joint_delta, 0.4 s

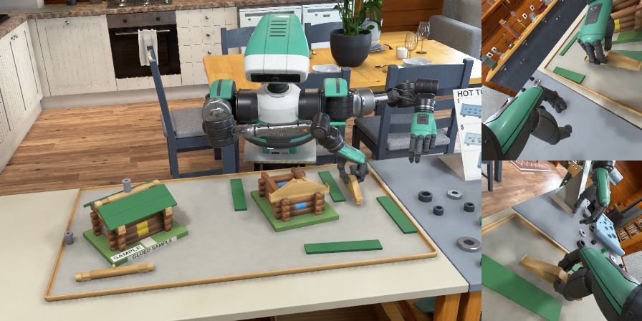R joints 112 -4 -81 73 107 -66 -28, 457 236 875, 0 1 -100, -23 97 1, 14, tips 15 33 124, 24 63 125, 7 63 125, -10 40 63, -21 40 57. L joints 116 120 -71 127 104 -75 -4, 381 439 923, -1 1 -100, -98 20 1, 32, tips 15 -23 124, 24 -70 125, 7 -70 125, -10 -40 66, -21 -39 59. Torso joints 102. Base. Camera 1920 70 1627, -90 -11 -42, -10 99 -4

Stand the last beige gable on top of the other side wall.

R557555519563493493625486t502517494i498491497m499491496r500501495l500501498 L498501496501498503500501t500500500r500500500l500500500 T502 B500500500
